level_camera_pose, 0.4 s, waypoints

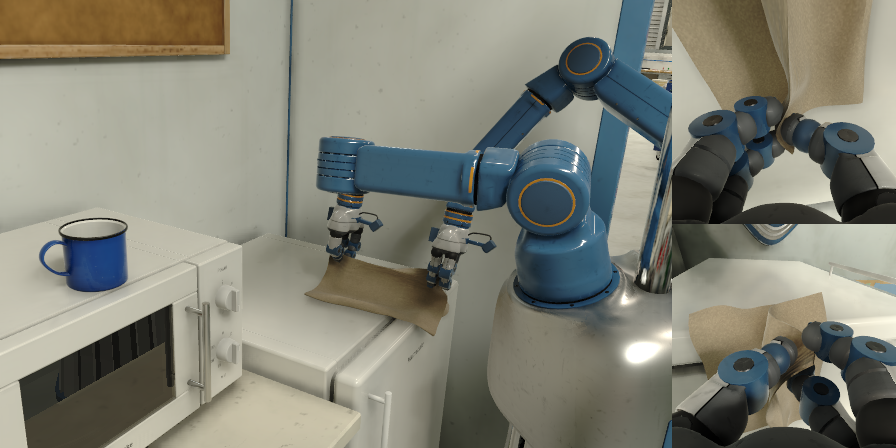R 252 496 1190, -16 97 -19, -47 -25 -85, 0, tips 0 -1 114, 15 22 115, -20 10 120. L 34 495 1307, -12 99 -6, -48 -11 -87, 0, tips 0 9 112, 16 -10 114, -16 -9 114. Camera 1426, 1 31 95, 100 -5 0
R563624548484597481453475415000t500500500i500500500m500500500 L508624577488599494452489413000t500500500i500500500m500500500

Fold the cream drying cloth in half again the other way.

R565630553475591466455458421000t500506495m505489495 L511630582486599491451486414000t500499499i499501500m500501500
